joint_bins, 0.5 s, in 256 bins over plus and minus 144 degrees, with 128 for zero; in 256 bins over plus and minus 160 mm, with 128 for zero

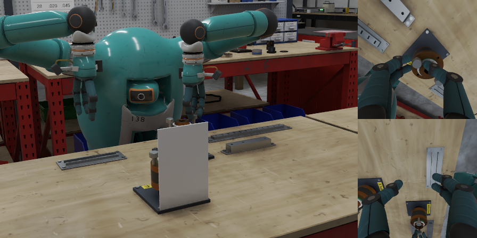R joints 118 92 -74 113 -69 97 50, 436 -302 1025, 0 -1 -100, -100 0 0, 61, tips 0 -40 146, 12 38 147, -12 38 147. L joints 128 46 -82 101 -71 87 32, 444 10 981, 0 0 -100, 65 -76 0, 22, tips 0 20 145, 12 -19 146, -12 -19 146. Torso joints 408. Base. Camera 1627 -632 1320, -86 43 -26, 45 89 -2

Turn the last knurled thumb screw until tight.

128 128 128 128 128 128 128 124 128 128 128 128 128 128 128 128 128 134 129 121 128 132 123 180 44 128 128 128 128 128 128 128 128 128 126 128 128 128
